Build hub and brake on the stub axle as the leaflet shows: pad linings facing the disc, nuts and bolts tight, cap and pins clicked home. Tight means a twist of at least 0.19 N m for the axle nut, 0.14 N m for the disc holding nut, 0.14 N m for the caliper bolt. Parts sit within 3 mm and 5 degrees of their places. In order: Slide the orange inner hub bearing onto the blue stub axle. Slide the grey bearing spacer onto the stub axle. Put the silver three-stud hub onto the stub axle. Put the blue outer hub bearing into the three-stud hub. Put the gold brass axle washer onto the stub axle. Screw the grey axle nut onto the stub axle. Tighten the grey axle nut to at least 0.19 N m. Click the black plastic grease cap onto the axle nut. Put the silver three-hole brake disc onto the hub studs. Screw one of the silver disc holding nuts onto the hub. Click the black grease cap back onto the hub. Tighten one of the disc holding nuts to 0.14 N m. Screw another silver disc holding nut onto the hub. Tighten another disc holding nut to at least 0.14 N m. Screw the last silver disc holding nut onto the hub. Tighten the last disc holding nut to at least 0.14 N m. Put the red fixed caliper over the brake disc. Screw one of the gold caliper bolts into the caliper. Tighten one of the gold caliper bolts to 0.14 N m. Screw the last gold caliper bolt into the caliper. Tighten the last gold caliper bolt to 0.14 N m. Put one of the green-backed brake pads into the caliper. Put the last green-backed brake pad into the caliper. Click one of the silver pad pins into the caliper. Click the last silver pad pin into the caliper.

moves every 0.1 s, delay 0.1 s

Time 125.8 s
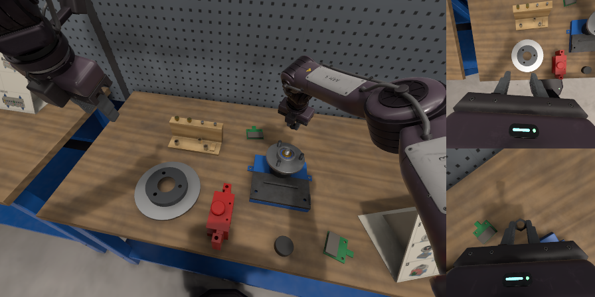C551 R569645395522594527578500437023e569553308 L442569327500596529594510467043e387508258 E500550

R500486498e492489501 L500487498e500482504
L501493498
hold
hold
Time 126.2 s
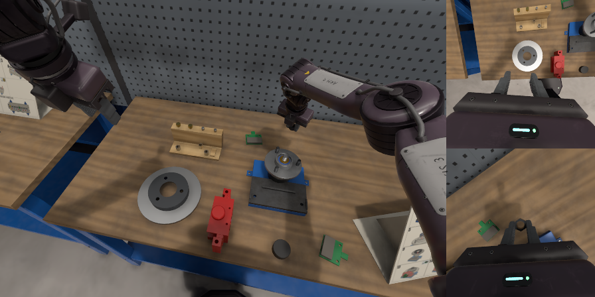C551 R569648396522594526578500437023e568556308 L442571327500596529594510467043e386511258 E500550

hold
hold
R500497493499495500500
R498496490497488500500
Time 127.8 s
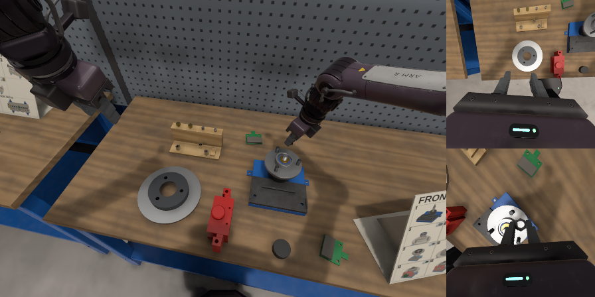C551 R557639368480597512564504577023e600541293 L442571328500596529594510467043e386510258 E500550

R492496478505467506500e514504490
R493501482505474505500
R496508489503484503500
R498512495501493502500
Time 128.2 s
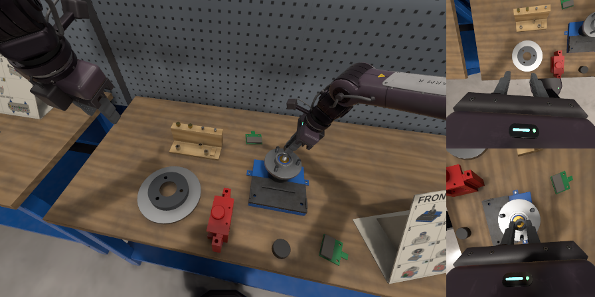C551 R554638360467594508523500597023e605542290 L442570328500596529594510467043e386510259 E500550

R499509498
hold
hold
hold
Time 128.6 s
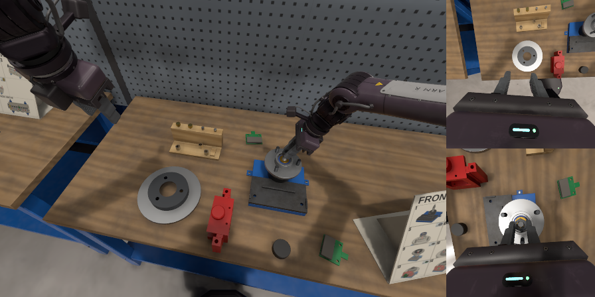C551 R554642359466594507520500598023e605543290 L442571328500596529594510467043e386510258 E500550

R500500499
R500502499501500499500
R500504499
R501504498
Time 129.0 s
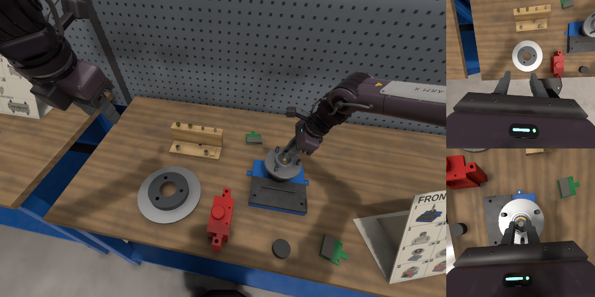C551 R554642359467594507520499598023e604544290 L442570328500596529594510467043e386510258 E500550

R500504498
R500504499
R500503499
R500503499
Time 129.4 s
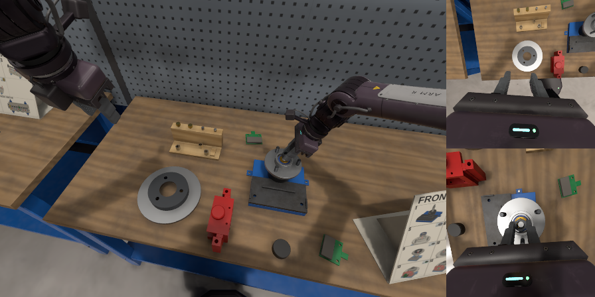C551 R554645359467594508520499598023e604545291 L442571328500596529594510467043e386510258 E500550

R500504499
R500504498
R500503498
hold
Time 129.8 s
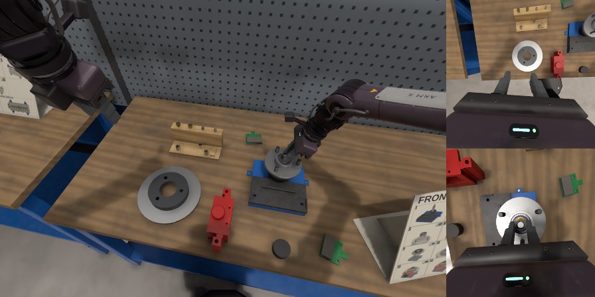C551 R554647359467594507520499598023e604545291 L442571328500596529594510467043e386510258 E500550

hold
R500499499
hold
hold
hold
R500499499500500500510
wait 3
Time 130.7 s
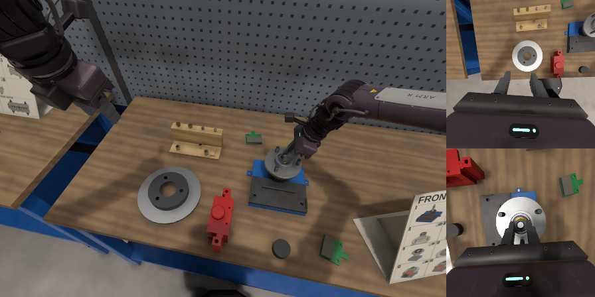C551 R554647359467594507520499598024e604545291 L442571328500596529594510467043e386510258 E500550

hold
hold
R500499498500500498500
R500500498499500493500
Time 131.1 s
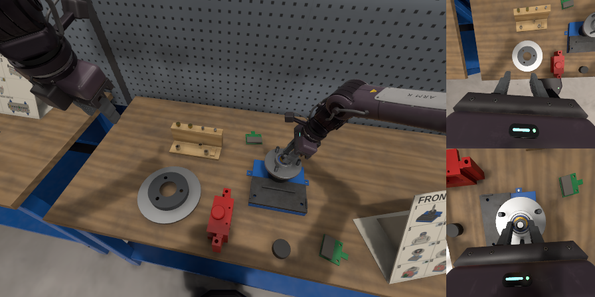C551 R554647359468594507520499598033e604545291 L442571328500596529594510467043e386510258 E500550

R499500498497500487500
R499499499496500483500e471499520
R499499499496500482500
R499500498497500484500
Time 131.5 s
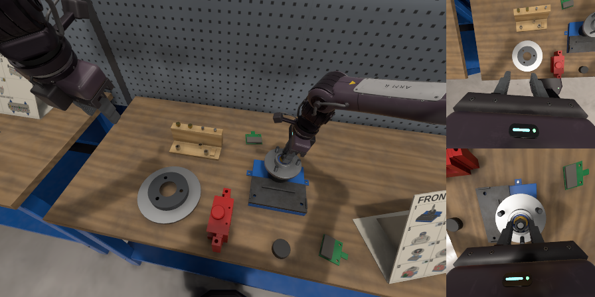C551 R554647359490599502520500598033e594544298 L442571328500596529594510467043e386510258 E500550

R500498499498500489500
hold
R501499498500500499500
hold
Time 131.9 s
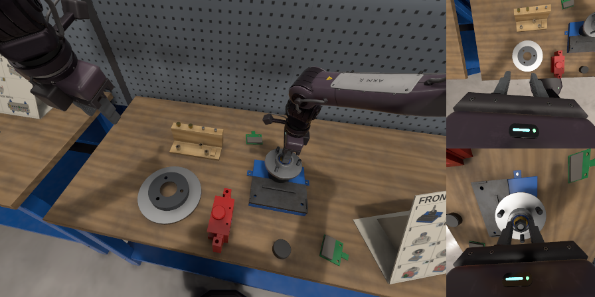C551 R554646359500600500520500598033e588542301 L442571328500596529594510467043e387510258 E500550

hold
hold
hold
R500501499
